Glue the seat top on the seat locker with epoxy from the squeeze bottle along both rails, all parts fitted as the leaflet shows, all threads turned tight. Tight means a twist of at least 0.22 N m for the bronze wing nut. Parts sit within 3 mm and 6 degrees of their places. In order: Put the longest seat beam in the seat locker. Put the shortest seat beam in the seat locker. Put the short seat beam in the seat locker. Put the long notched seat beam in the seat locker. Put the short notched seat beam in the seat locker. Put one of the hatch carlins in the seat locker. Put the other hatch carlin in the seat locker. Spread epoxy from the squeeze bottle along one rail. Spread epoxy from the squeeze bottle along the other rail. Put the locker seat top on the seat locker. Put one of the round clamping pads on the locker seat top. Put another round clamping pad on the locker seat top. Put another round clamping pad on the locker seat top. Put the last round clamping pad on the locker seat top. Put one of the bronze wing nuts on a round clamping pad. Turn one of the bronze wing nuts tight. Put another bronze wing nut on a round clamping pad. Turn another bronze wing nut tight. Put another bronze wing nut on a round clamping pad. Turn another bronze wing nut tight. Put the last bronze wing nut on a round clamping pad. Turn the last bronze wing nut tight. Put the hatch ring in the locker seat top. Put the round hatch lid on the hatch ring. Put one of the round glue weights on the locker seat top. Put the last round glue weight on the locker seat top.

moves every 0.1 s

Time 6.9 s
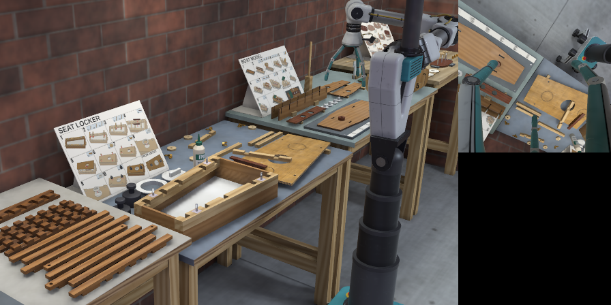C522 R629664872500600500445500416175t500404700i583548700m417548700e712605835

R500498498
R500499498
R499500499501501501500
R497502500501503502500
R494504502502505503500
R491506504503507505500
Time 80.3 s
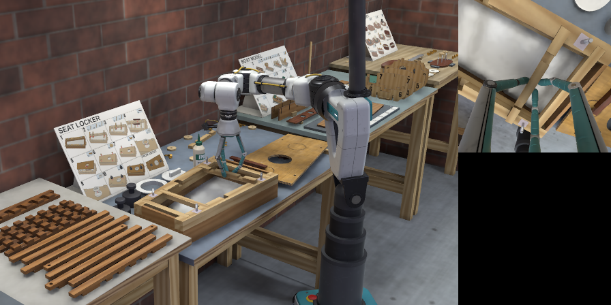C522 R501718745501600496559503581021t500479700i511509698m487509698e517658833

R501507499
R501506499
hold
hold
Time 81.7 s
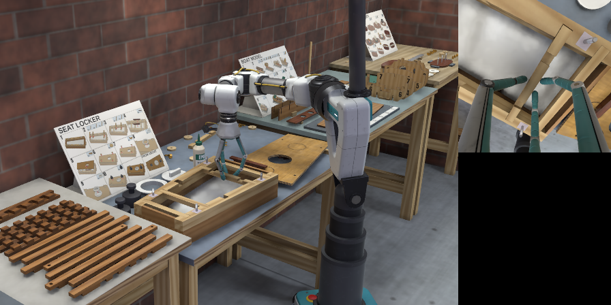C522 R501720745500600496559503581034t500474700i517512698m481512699e517659833

Rm497501501
Ri502500501
hold
Ri501500500
hold
R501498499
R501492499
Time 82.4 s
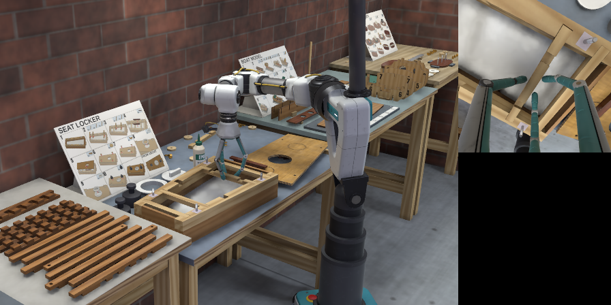C522 R501720745500600496559503581039t500474699i522513700m478513700e517659833

R501484500500501500500
R500469503500503500500
R499456510500507500500t500499500i501501500m499500500e507479509
R496445525501515500500
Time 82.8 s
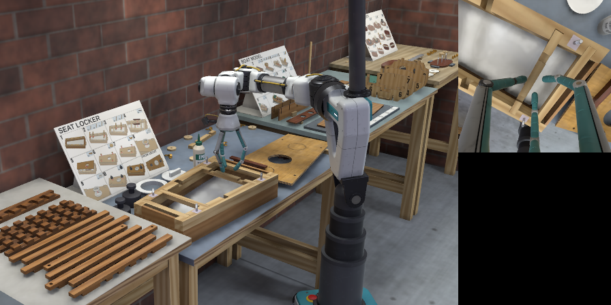C522 R500711746500600496562503579040t500473699i523513700m477513700e517656834

R493441542501523500500t500498500i502501500m498501500
R490450561501529499500
R487463575501532499500m498501500
R486478585501532499500t500499500
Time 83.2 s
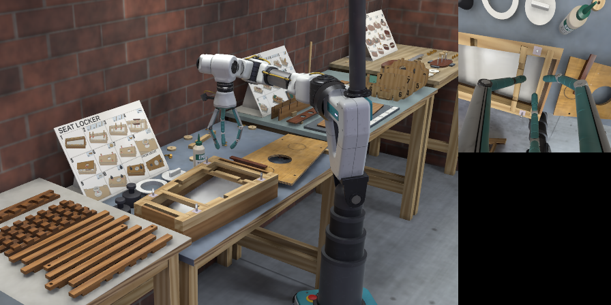C522 R497697764500600497582502557044t500472699i524514700m475514700e527649843

R484487589501532499500t500499500i501501500
R485494590502531499500
R484497590502531499500t500499500i502501500m499501500
R484498590502531500500t500499500
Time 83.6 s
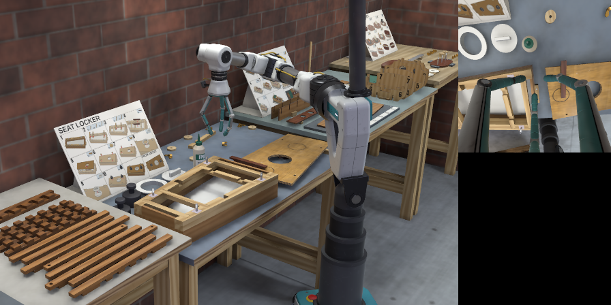C522 R491695792500600497596501527047t500470699i526515700m474515700e547648855

R484499591502531500500t500498500m499501500
R485498591502531500500t500499500
R484498591502531500500t500499500i501501500m499500500
R484500591502530500500
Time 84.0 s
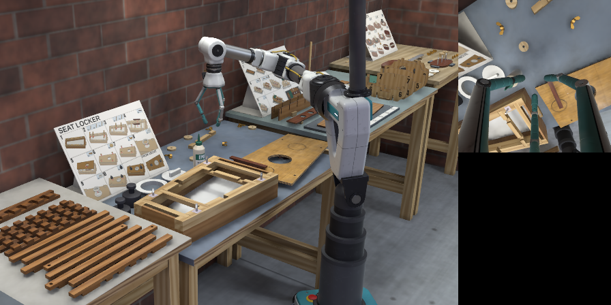C522 R486695820500600498600500494049t500469699i527516700m473515700e560648861

R484502591502529500500t500499500m499501500
R485507590502527500500i501500500
R485513589502525500500
R485523586502521501500
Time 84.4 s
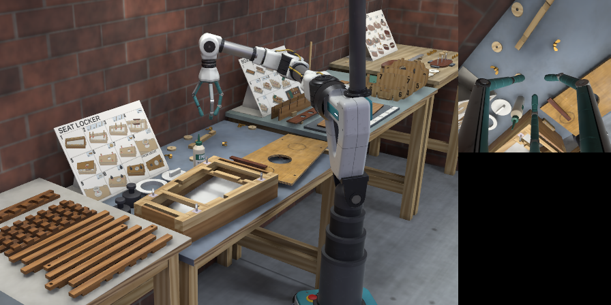C522 R480698848501600499594499466051t500468699i528516700m473516700e565647862

R486532583502516501500
R487544578502510501500
R487551573502506501500
R489555564
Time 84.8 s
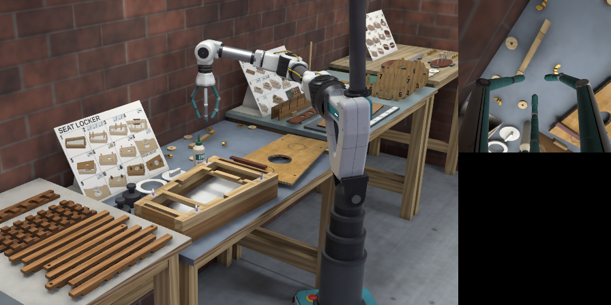C522 R476711873501600499589499455051t500468699i528516700m473516700e565648862

R490555555
R494547539
R497537522
R499522509
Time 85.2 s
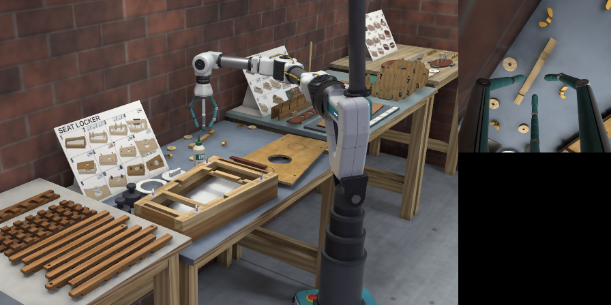C522 R473725885500600500589500455051t500468699i528516700m473516700e560651861

hold
R501503499
hold
R501499499500500500500
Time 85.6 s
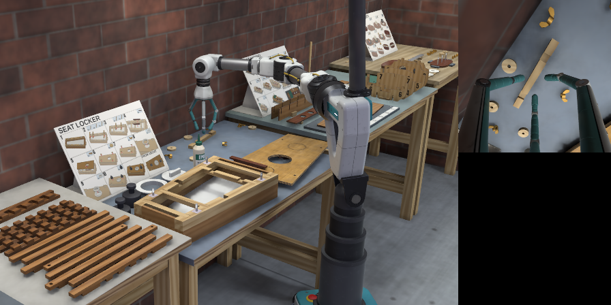C522 R473727886500600500589500455051t500468699i528516700m473516700e561651861

hold
hold
hold
R501503498
R501508498i499500500m501499500
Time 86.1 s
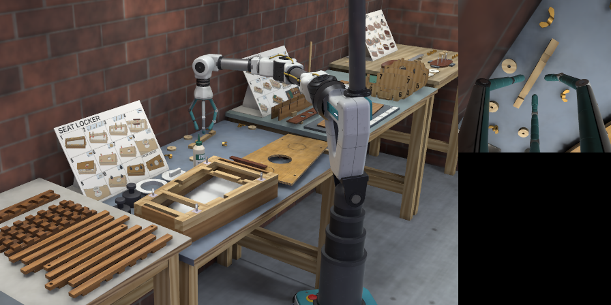C522 R473727886500600500589500455051t500468699i528516700m473516700e560652861

R501516497500499500500t500504499i494496498m506496498
R501520498t500502500i498499500m501499500
R501520498t500504499i495497499m505497499
R501518498t500499501i502501501m498501501
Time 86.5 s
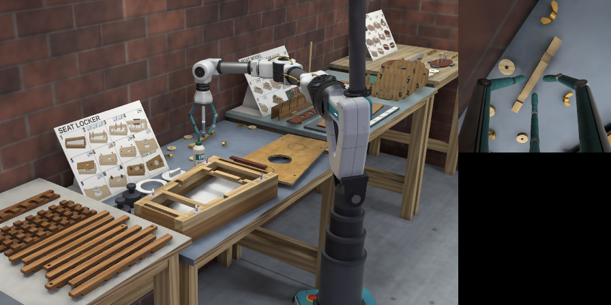C522 R473733885500600500589500455044t500471699i524514699m476514699e560653860

R501515498
R502512499
R502508499i501501500
hold
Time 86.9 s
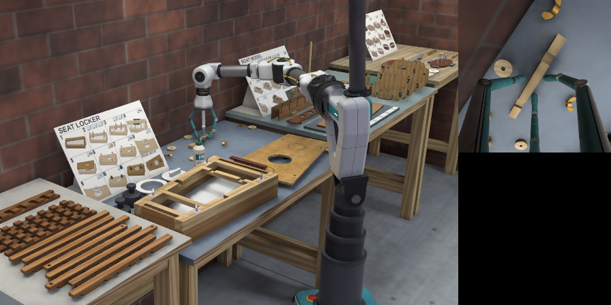C522 R473738885500600500590500455047t500470700i526515700m475515700e560653860

hold
hold
hold
Rt500506500i496498500m505497500
hold
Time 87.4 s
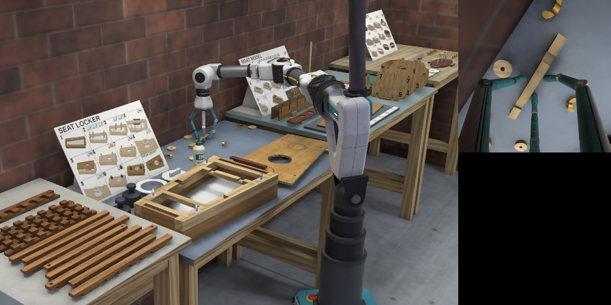C522 R473738885500600500590500455041t500473700i524514699m477513700e560654860

R501498499t500506500i496498500m505497500
Rt500506500i496497500m505497500
Rt500506500i496497500m505497500
Rt500506500i496498500m505497500
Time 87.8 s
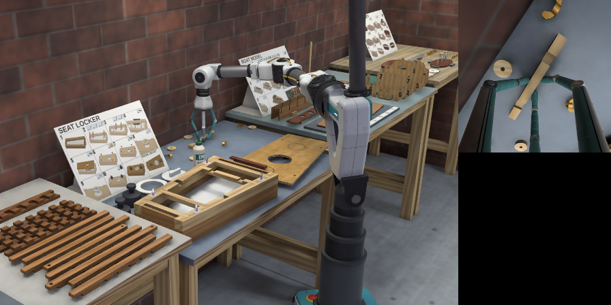C522 R473738885500600500590500455029t500480700i519511699m483510700e559654860

Rt500501500i496498500m500499500
Ri496497500
Rt500500499i496497500
Ri495497499
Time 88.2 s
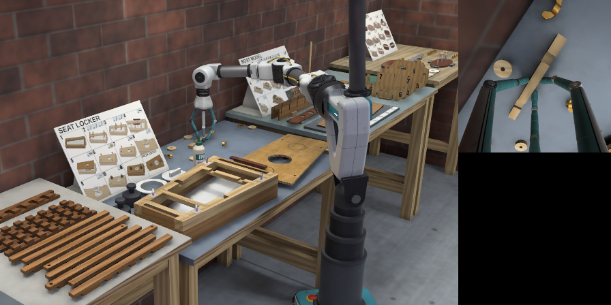C522 R473738885500600500590500455027t500479700i515510700m483510700e559654860

Ri495496499
Ri495496500
Rt500501500i500499500
Rt500506498i496496498m506496498
Rm507496498
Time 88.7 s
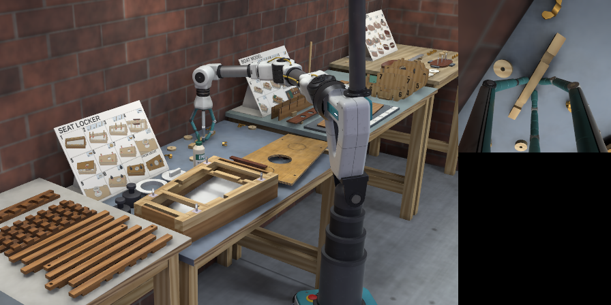C522 R473738885500600500590500455024t500479700i513509700m484509700e559654860

hold
Rt500505499i496495498m502497499
Rm500497499
Ri497495498
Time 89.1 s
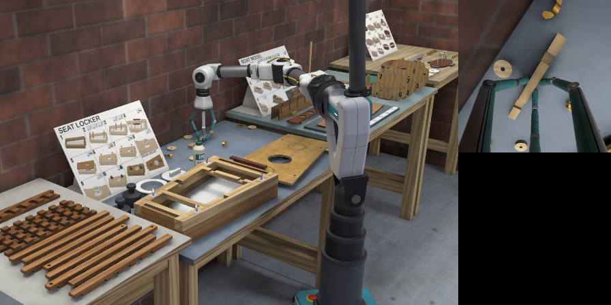C522 R473738885500600500590500455021t500479699i511508699m486509699e559654860

hold
hold
R501489499i499495499
R501478497
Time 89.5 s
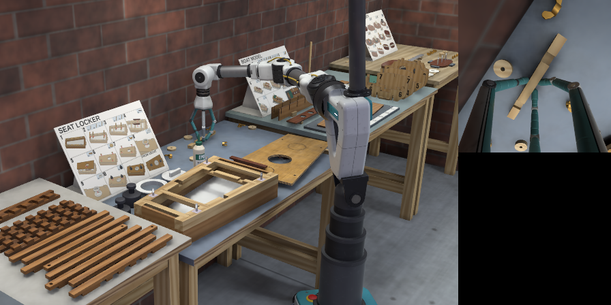C522 R473738885500600500590500455021t500479700i511508699m486508699e559653860

R501460490
R502446479
R502434465
R503427453
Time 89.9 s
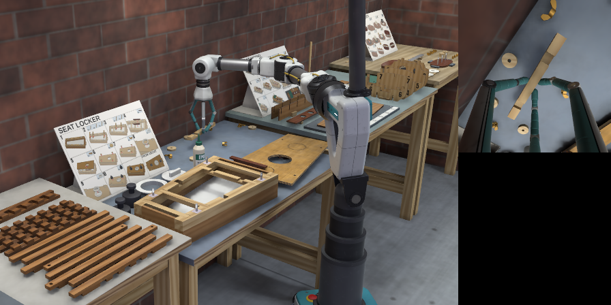C522 R473725880500600500590500455021t500479700i512508699m486508699e562651861

R503424444500499500500
R503426437500498500500
R503433430499495499500
R504441423499491499500i497497499m503498499
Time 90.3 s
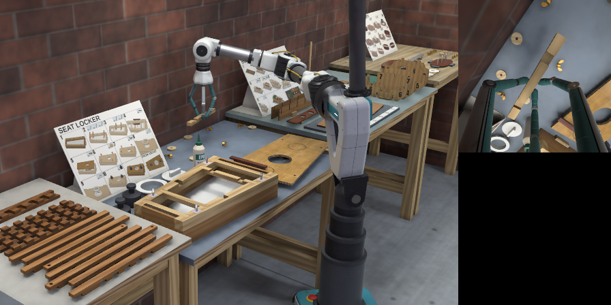C522 R473703863499600500590501457021t500479700i512508699m486508699e562649861

R504454416499486499500
R504466411500482500500
R505479407500479500500e473502491
R505488404500476499500e469500489
